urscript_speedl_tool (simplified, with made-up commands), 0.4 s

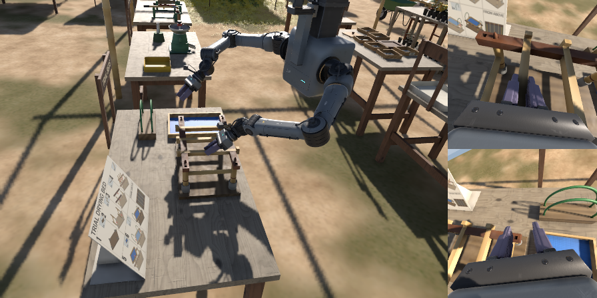R -186 782 1584, -64 69 -34, -44 3 90, 42. L -22 887 1235, -77 62 -12, -15 0 99, 20. Base. Camera 1079, 4 58 82, 100 -6 0

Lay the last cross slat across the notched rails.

right: speedl(in_tool([-0.058, 0.046, 0.041, -0.16, 0.10, 0.09]), a=5)
right: rq_move(157)
left: speedl(in_tool([0.009, 0.000, -0.011, 0.00, 0.00, 0.00]), a=5)
left: rq_move(140)
set_base([0.000, 0.000, 0.000])
